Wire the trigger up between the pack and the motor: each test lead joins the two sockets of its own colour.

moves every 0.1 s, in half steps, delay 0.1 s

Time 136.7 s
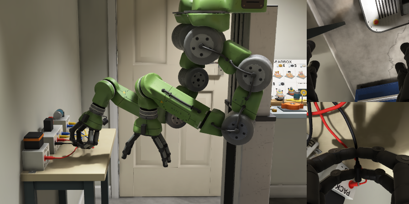C513 R428626604457589487576529442000t518492632i518505632m482511631r482489631e522601633 L494619558496600509594507468126t518574647i518426647m482426647r482574647e565583530

R491494471476540488500i500479484
R491498471478540483500t500515489m500481487r500520487
R490500472479540477500i500478483m500480486r500521486
R488502472479540473500t501516488i500477482m500479486
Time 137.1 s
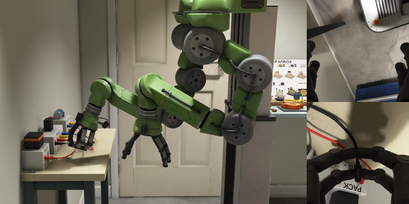C513 R426625597460590484553508415000t518493632i518505632m482511631r482489631e518600631 L494619558496600509594507468126t518574647i518426647m482426647r482574647e565583530

R484504475482540466500i500477481m500478485r500522485
R481508478482540461500t500516487i500476480m500478484r500523484
R480510483486538458500t500517487i500475480m500477484
R480510487488534458500t500517486i500475479m500476483r500524483
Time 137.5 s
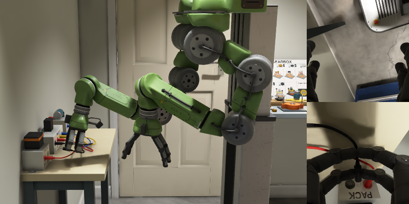C513 R422627591479596481524486404000t518493632i518505632m482511631r482489631e505596627 L494619558496600509594507468126t518574647i518426647m482426647r482574647e565583530

R482510495489528464500t500518485i500474478m500476482r500525482
R487508498493522471500m500475481
R494504500497514482500t500519485i500473477r500526481
Rt501519484i500472476m500474480r500526480
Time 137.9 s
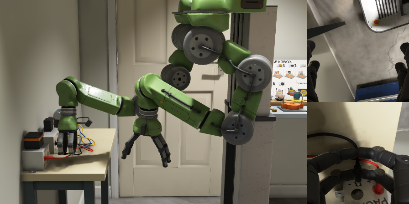C513 R419629590500597477500477403000t518493632i518505632m482510631r482489631e491589625 L493619558496600509594507468126t518574647i518426647m482426647r482574647e565583530

Ri500472475m500473479r500527479
Rt500520483i500471474m500473478
Rm500472478r500528478
Rt500521482i500470473m500472477r500529477
R492498502499498496500i500470472m500471476
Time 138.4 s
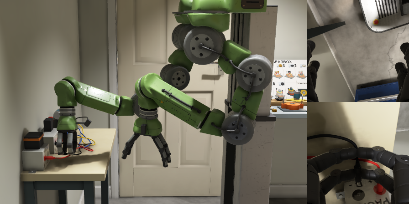C513 R419629590501597477499477403000t518493632i518505632m482510631r482489631e490588625 L494619558496600509594507468126t518574647i518426647m482426647r482574647e565583530

R482498503500494492500t500522481i500469471r500530475
R476498505m500470475
R478498502t500522480i500468470m500470474r500531474
R482498501t500523480i500468469
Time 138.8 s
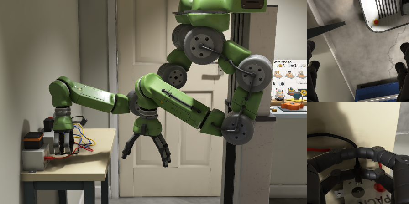C513 R416629590505597477501477403000t518493632i518505632m482510631r482489631e485585624 L494619558496600509594507468126t518574647i518426647m482426647r482574647e565583530

R485498500t501523479i500467468m500469473r500532473
R485498500i500467467m500468472r500532472
R485498500t500524478i500466466m500468471r500533471
R488498501
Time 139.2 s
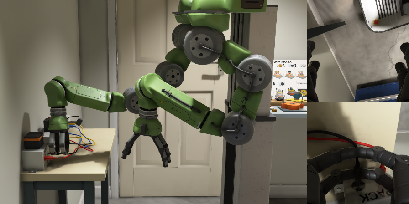C513 R412629590505597477501477403000t518493632i518505632m482510631r482489631e482583624 L494619558496600509594507468126t518574647i518426647m482426647r482574647e565583530

Ri500466465m500467470r500533470
Rt500524477
R498498501
hold
R488498501
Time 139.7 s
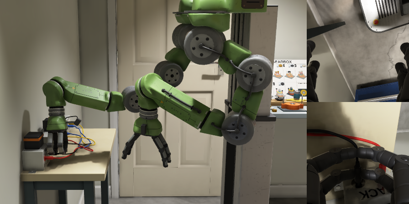C513 R411629590505597477501477403000t518493632i518505632m482510631r482489631e481582624 L494619558496600509594507468126t518574647i518426647m482426647r482574647e565583530

R477498500
R469498501
R465496500
R463496503m500468471
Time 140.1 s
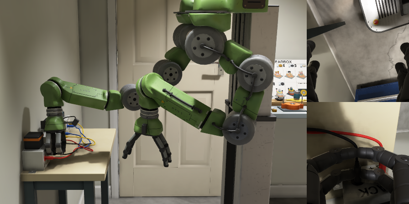C513 R409629590506597476500476403000t518493632i518505632m482509630r482489630e478580623 L494619558496600509594507468126t518574647i518426647m482426647r482574647e565583530

R468496503
R482496503
R497494503
R505494503t500525477r500534470
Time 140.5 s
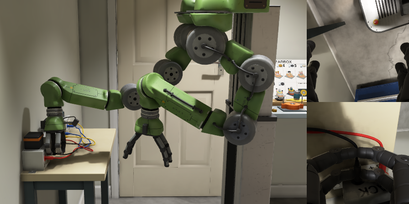C513 R409630590505597476500476403000t518493632i518505632m482509630r482489630e478580623 L494619558496600509594507468126t518574647i518426647m482426647r482574647e565583530

R507496502
R502496501
R499496502
R498496501
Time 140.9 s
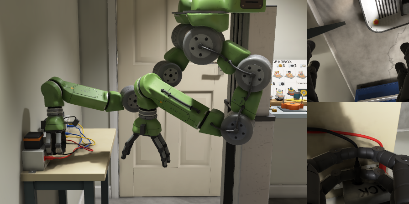C513 R409629590505597477501477403000t519494632i518505632m482510630r482489630e480581623 L493619558496600509594507468126t518574647i518426647m482426647r482574647e565583530

R498496501
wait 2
R500498500t500523479i500467468m500469473r500532473
R500500500t500511488i500481483m500481486r500520486
Rt500495496i500503495m500500497r500501497
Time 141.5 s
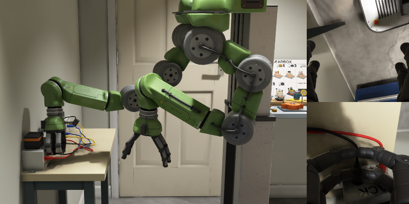C513 R409629590505597477501477403000t519493632i518505632m482510630r482489630e480581623 L494619558496600509594507468126t518574647i518426647m482426647r482574647e565583530

R500498500t500488499i500513499m500509500r500493500
Rt500488500i500515500m500510500r500491500
R502494501t500492501i500512502m500509501r500492501
R506482505t500498501i500504501m500503501r500497501
